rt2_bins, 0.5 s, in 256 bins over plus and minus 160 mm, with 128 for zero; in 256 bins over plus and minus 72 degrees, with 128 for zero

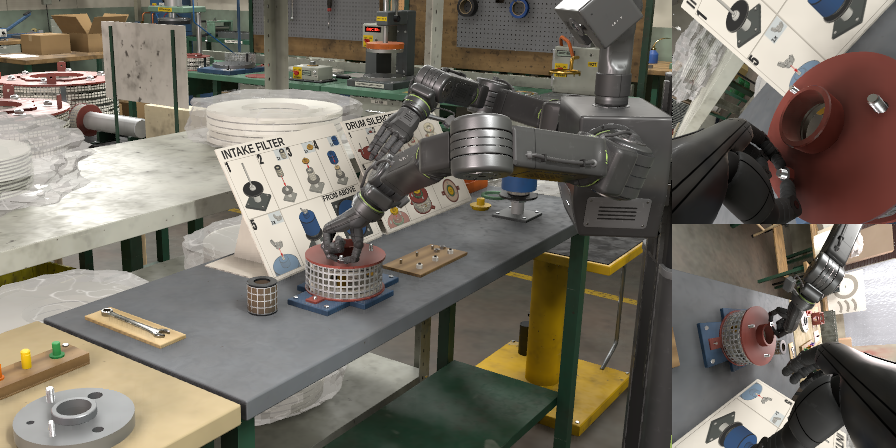R 491 -124 232, 53 -9 -84, 16 99 0, 72, tips 13 -3 104, 18 82 105, 4 81 105, -11 82 102, -23 82 89. L 557 144 82, 6 18 -98, -93 36 1, 4, tips 14 -28 90, 15 -51 91, 6 -37 56, -8 -34 51, -18 -34 46. Base. Camera 387 1690 614, 11 -95 -28, -99 -12 1

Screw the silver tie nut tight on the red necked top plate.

0 128 127 128 128 128 128 27 128 128 128 128 128 128 128 128 128 128 128 128 128 128 128 127 127 128 128 128 186 255 130 117 122 130 137 123 128 128 130 128 128 129 128 129 129 128 128 128
